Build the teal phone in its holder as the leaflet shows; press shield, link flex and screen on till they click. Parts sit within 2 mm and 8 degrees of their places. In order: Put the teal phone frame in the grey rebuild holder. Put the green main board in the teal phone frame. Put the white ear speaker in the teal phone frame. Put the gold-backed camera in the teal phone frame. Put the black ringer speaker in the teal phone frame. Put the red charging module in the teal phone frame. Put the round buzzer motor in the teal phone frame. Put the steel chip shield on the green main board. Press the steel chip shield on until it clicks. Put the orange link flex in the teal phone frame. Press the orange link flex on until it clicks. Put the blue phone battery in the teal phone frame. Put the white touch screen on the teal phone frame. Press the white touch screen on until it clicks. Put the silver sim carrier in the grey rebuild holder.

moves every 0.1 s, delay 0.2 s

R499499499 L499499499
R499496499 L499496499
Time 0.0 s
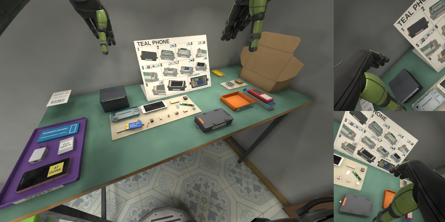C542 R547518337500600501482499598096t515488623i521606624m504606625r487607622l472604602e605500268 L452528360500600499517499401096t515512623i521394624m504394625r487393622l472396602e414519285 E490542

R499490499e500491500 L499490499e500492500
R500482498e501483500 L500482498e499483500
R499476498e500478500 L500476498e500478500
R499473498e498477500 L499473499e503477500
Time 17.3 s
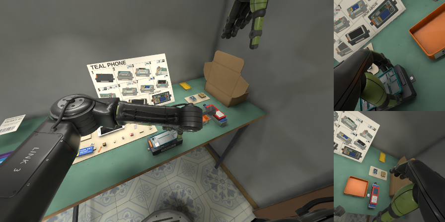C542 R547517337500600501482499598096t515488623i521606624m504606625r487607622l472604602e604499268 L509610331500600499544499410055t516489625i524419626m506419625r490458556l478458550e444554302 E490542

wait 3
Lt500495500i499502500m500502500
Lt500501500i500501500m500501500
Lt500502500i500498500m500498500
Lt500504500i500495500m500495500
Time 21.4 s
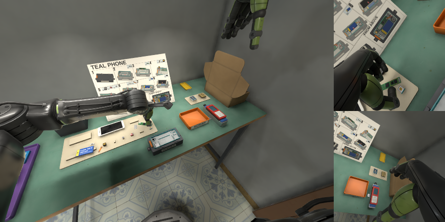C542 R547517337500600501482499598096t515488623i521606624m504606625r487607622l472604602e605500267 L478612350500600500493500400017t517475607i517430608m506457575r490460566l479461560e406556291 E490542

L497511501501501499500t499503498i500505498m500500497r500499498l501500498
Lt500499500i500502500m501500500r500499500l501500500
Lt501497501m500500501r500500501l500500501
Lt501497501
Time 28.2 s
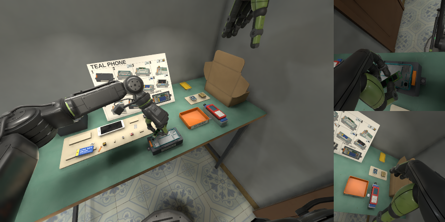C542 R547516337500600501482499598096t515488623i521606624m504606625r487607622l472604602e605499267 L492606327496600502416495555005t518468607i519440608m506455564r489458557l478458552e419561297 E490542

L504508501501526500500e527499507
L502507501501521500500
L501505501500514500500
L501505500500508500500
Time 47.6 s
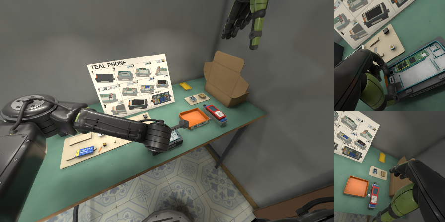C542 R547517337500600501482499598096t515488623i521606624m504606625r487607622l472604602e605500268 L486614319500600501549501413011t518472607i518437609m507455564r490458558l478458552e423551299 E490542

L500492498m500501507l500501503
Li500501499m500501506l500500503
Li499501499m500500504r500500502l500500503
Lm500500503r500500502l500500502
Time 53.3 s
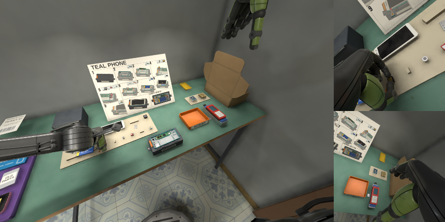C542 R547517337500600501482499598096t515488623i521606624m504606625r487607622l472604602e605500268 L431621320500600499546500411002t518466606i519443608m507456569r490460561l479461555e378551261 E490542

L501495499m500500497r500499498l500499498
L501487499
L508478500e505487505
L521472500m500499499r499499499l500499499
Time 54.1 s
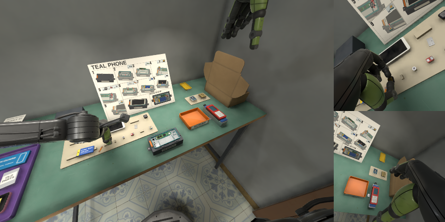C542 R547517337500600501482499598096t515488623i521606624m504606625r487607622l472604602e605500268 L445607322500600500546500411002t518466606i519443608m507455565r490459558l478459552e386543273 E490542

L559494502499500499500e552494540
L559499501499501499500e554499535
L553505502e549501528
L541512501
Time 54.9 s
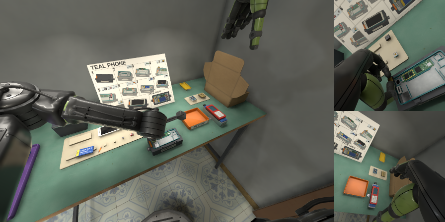C542 R547517337500600501482499598096t515488623i521606624m504606625r487607622l472604602e604499267 L485611324500600498545499411002t518466606i519443608m507455565r490459558l478459552e421544297 E490542

hold
hold
hold
hold
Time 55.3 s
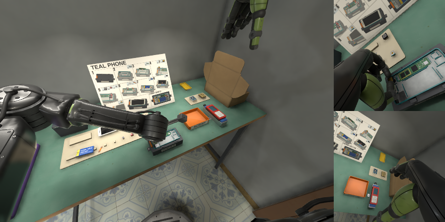C542 R547517337500600501482499598096t515488623i521606624m504606625r487607622l472604602e605500268 L485612324500600499545499411002t518466606i519443608m507455565r490459558l478459552e422545298 E490542

hold
hold
L498499499
hold
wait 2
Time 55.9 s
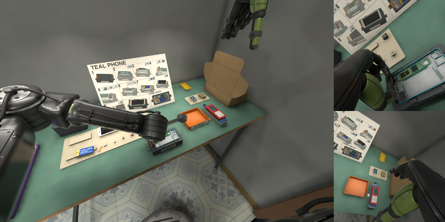C542 R547517337500600501482499598096t515488623i521606624m504606625r487607622l472604602e605500268 L485612324500600499545499411002t518466606i519443608m507455565r490459558l478459552e421545297 E490542

L500500499501500500500
L500501499503500500500
L500502499504500500500
Lt500497499i500506497r500499499
L499501499
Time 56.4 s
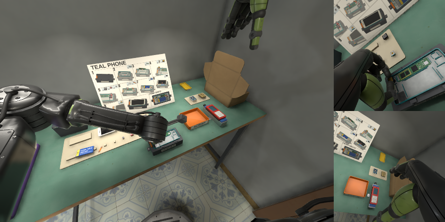C542 R547517337500600501482499598096t515488623i521606624m504606625r487607622l472604602e605500267 L485613324500600501545501410002t518466606i519443608m507455565r490459558l478459552e422545298 E490542

L499501499
L499502499
L499503499
hold
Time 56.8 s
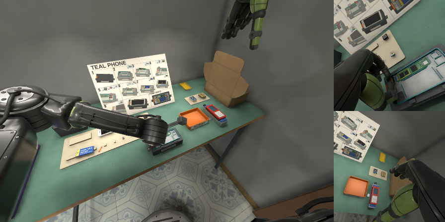C542 R547517337500600501482499598096t515488623i521606624m504606625r487607622l472604602e605500268 L485614324500600503545502411003t518467607i518444608m507455565r490458557l478459552e422546298 E490542

hold
hold
hold
hold
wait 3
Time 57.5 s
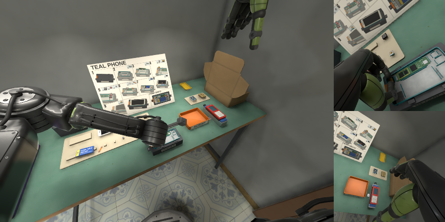C542 R547517337500600501482499598096t515488623i521606624m504606625r487607622l472604602e605500267 L485615324500600503545502411003t518467607i518444608m507455565r490458557l478459552e422546298 E490542

Lt500498498i501503498
Lt500499500i500501500
Lt500502500i500498500
Lt500504501i499496500
Lt500504500
Lt500501500
L499498499
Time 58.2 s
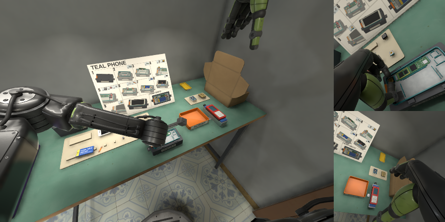C542 R547517337500600501482499598096t515488623i521606624m504606625r487607622l472604602e605500268 L485615324500600502545502411007t518470608i518441608m507455565r490458557l478459552e422546298 E490542

L499496499i500499500
L499493499i500497500m500500502r500501502l500500501
L499490499t500499499i500498500m500501505r500501504l500501504
L499489499m500501507l500501503
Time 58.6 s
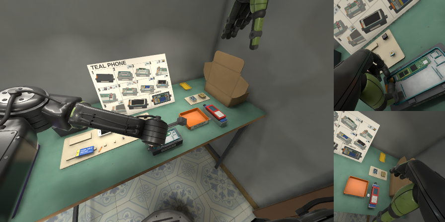C542 R547517337500600501482499598096t515488623i521606624m504606625r487607622l472604602e605500267 L485613324500600502545502411008t518470607i518439608m507455565r490458557l478459552e422545298 E490542

L499492499
Lm499500504r500500502l500500502
Lr500500502
Lm500500502r500500502
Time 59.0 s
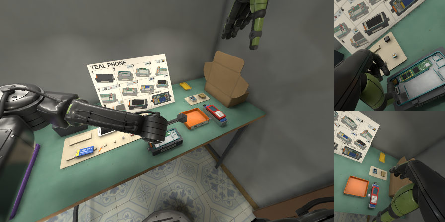C542 R547517337500600501482499598096t515488623i521606624m504606625r487607622l472604602e605500268 L485610324500600503545502411007t518469607i518438608m506456573r490459562l478460556e421544297 E490542

L499498500t499508500i499492500r500500502l501500502
L499491501m500500501r500500502
L497485505r500500502
L493484516r500500502l500500501
L490485527499500500500l500501501
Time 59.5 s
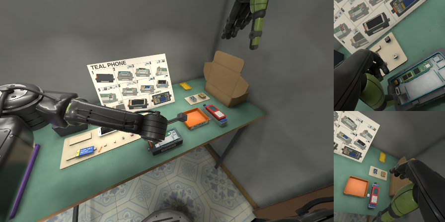C542 R547517337500600501482499598096t515488623i521606624m504606625r487607622l472604602e605500267 L484608325500600502545502411017t517476606i517431608m506457574r490459564l478460558e421542297 E490542

L486491536r500501501e494497497
L484498542499499500500e495500498
L483503544e498505500
L484508542e501509502
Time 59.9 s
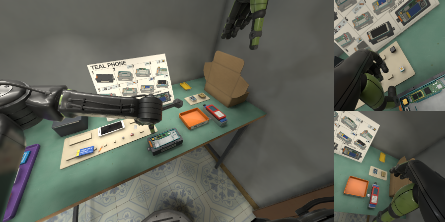C542 R547517337500600501482499598096t515488623i521606624m504606625r487607622l472604602e605500268 L480604338500600501545501411019t517477606i517430608m506457574r490460566l478461559e418541295 E490542

L484513541500500500500e502513503
L486517537499500500500e507514505
L489520529
L493521519
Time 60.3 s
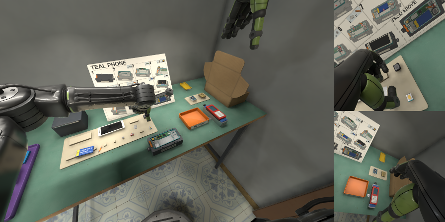C542 R547517337500600501482499598096t515488623i521606624m504606625r487607622l472604602e605500267 L473608357500600499546499411019t517477606i517430608m506457574r490460566l478461559e419546297 E490542

L496517508
L499511502
hold
L499501499
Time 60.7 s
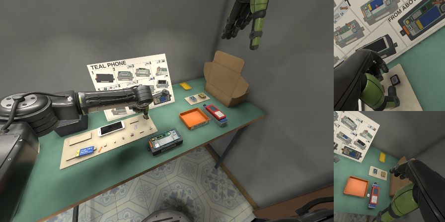C542 R547517337500600501482499598096t515488623i521606624m504606625r487607622l472604602e605500267 L470617364500600499545499411019t517477606i517430608m506457574r490460566l478461559e420551297 E490542

hold
hold
L499502499
L499505500
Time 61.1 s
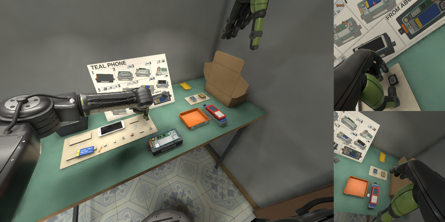C542 R547517337500600501482499598096t515488623i521606624m504606625r487607622l472604602e605500267 L470618365500600499545499411019t517477606i517430608m506457574r490460566l478461559e420551298 E490542

L499506500
L499505500
L499503499
L499501499
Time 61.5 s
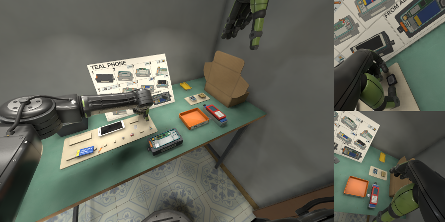C542 R547517337500600501482499598096t515488623i521606624m504606625r487607622l472604602e605500267 L470620365500600499545499411019t517477606i517430608m506457574r490460566l478461559e421553298 E490542

hold
hold
L500499499
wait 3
Lt500495500i500505500
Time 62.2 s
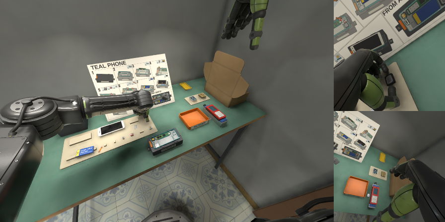C542 R547517337500600501482499598096t515488623i521606624m504606625r487607622l472604602e605500267 L470621365500600499545499411019t517477606i517430608m506457574r490460566l478461559e421553298 E490542

hold
Li500505500
Lt500498500i501506500
L499499499i501506500
Lt500498500i501506500
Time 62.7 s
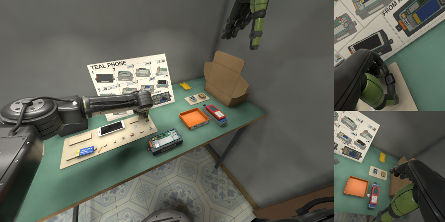C542 R547517337500600501482499598096t515488623i521606624m504606625r487607622l472604602e605500267 L470621365500600499545499411011t517472607i517435608m506457574r490460566l478461559e421553298 E490542

Li500501500
Lt500499499i500502498m500500499r500500499
Lt500497498i500504497m500500497r500500497l501500497
hold
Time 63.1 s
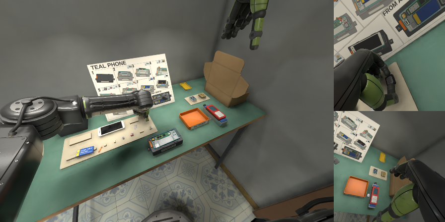C542 R547517337500600501482499598096t515488623i521606624m504606625r487607622l472604602e605500267 L470621365500600499545499411009t517471607i518438609m506457574r490460566l478461559e421553298 E490542

Lt501496498i501506498m500500497r500500497
Lm500500497r500500497l501499497
Lt500497498m500500497
Lm500500497r500500497
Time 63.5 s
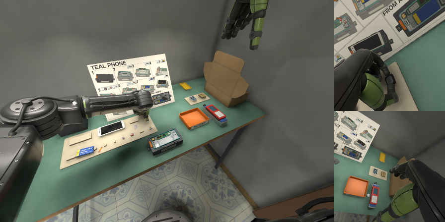C542 R547517337500600501482499598096t515488623i521606624m504606625r487607622l472604602e605500267 L470621365500600499545499411008t518471607i518438608m506456570r490460562l479461556e421553298 E490542

Lm500500497l500499498
L499495499
L500486498m500499498r500499498
L506477493
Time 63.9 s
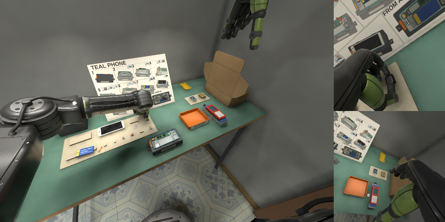C542 R547517337500600501482499598096t515488623i521606624m504606625r487607622l472604602e605500267 L470621365500600499545499411008t518470607i518438608m506456567r490460560l479460553e421553298 E490542

L515472484e504483500
L526474474e509482501
L536478466m500500499r499499499l500499499e516485503
L541484461500500500500e521488504
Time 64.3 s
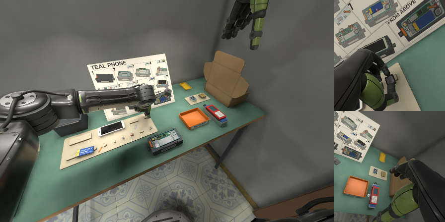C542 R547517337500600501482499598096t515488623i521606624m504606625r487607622l472604602e605500267 L477610359500600500545500411009t518470607i518438609m506455565r490459558l479459553e422546298 E490542

L542489459e525493505
L543494458e529495505
L542499459500501500500
L538505463e532509505
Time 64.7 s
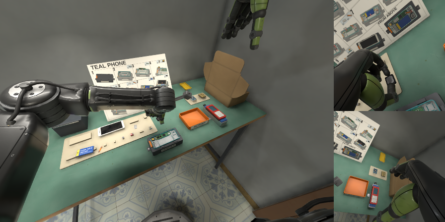C542 R547517337500600501482499598096t515488623i521606624m504606625r487607622l472604602e605500267 L495605342500600500545500411009t518470607i518438609m506455564r490459557l478458552e433542300 E490542

L531511470e526524505
L520514480e518531504
L509514490e509525502
L502511496
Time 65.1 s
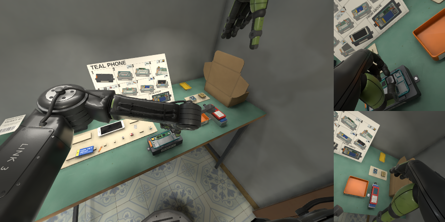C542 R547517337500600501482499598096t515488623i521606624m504606625r487607622l472604602e604499268 L509609329500600500545500410009t518470607i518438609m506455564r490459557l478458552e444551302 E490542

hold
hold
hold
L500499499501501497500
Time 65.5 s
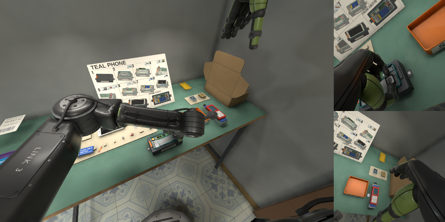C542 R547517337500600501482499598096t515488623i521606624m504606625r487607622l472604602e604499267 L510612328500600500545500411009t518470607i518438609m506455564r490459557l478458552e445554302 E490542

L499500499504502493500
L498501499506503491500
L498502499506503490500
L499502498505502492500
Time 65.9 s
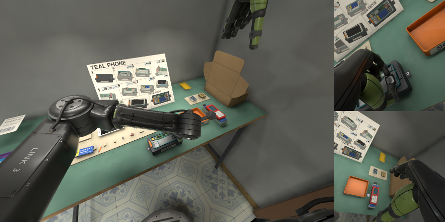C542 R547517337500600501482499598096t515488623i521606624m504606625r487607622l472604602e604499267 L510612328508600505542501409009t518470607i518438609m506455564r490459557l478458552e441555302 E490542

L499501498
L499500499
L500501500
L499502500
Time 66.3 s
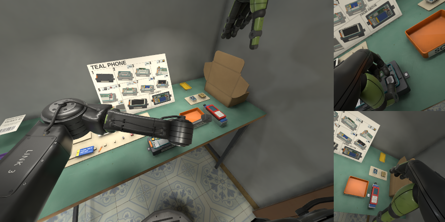C542 R547517337500600501482499598096t515488623i521606624m504606625r487607622l472604602e605499268 L511613328516598509541502409009t518470607i518438609m506455564r490459557l478458552e437557302 E490542

L499502499
L499502498
hold
L499499499
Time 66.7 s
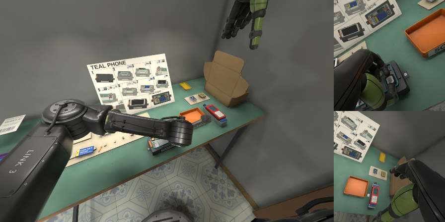C542 R547517337500600501482499598096t515488623i521606624m504606625r487607622l472604602e604499268 L511614328516598509541502409008t518470607i518438609m506455564r490459557l478458552e437558302 E490542

Lt498498498r500499500
hold
hold
hold
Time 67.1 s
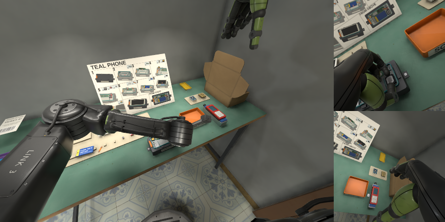C542 R547517337500600501482499598096t515488623i521606624m504606625r487607622l472604602e604499267 L511614328515598509541502409009t517470607i518438609m506455564r490458557l478458552e437558302 E490542

hold
L499499498
hold
hold
hold
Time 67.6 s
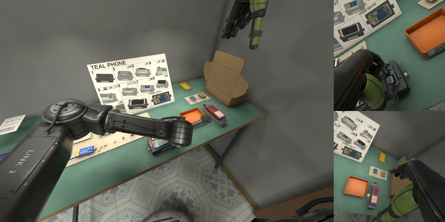C542 R547517337500600501482499598096t515488623i521606624m504606625r487607622l472604602e604499268 L511614328515598509541502409009t517470607i518438609m506455564r490458557l478458552e437558302 E490542

hold
Lt500499499i501504498
Lt499500500i500501500
Lt500502500i500498500
Lt499504500i499496500
Lt500504500
hold
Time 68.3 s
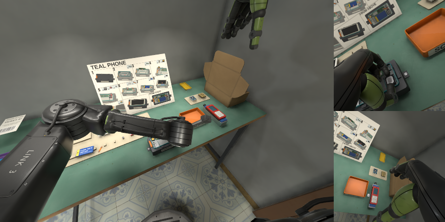C542 R547517337500600501482499598096t515488623i521606624m504606625r487607622l472604602e604499267 L511614328515598509541502409011t517472606i518436609m506455564r490458557l478458552e437558302 E490542

Li500499500
hold
L499497499
L499495498
L499492498t500498500i500499499m500501504r500501502l500501501
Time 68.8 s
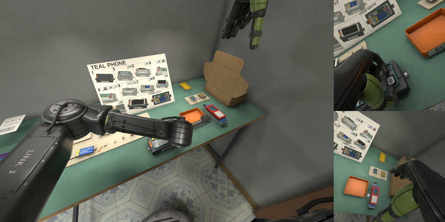C542 R547517337500600501482499598096t515488623i521606624m504606625r487607622l472604602e604499267 L511614328515598509541502409015t517474606i517434609m506455564r490458557l478458552e437558302 E490542

L499489499m500500506r500503504l501503503
L499489500i500500499m500501507r500502506l501502504
Lm500500506l500501502
Lr500499503l500500502
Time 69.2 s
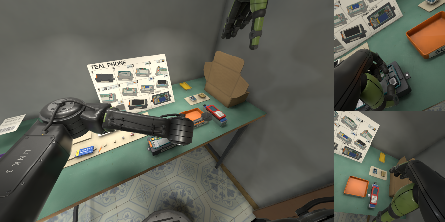C542 R547517337500600501482499598096t515488623i521606624m504606625r487607622l472604602e604499267 L511610328515598509541502409013t517473606i517433608m506456570r490460561l479461555e437556302 E490542

Lr500500502l500500502
Lm500500501r500500502
L499495499t501499499i501502499l501500503
L497489499t501496499i501505498m500500498r500499499l501500500
